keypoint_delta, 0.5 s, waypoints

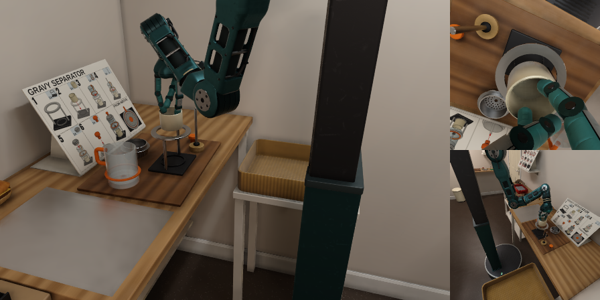R -157 382 1088, -1 100 -1, -38 -1 -92, 41, tips 0 35 135, 22 13 162, -22 13 162. Base. Camera 589, 0 44 90, 100 -1 0

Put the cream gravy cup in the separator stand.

R500550500502500514498500486t500500500i509505502m491506501 B500500500
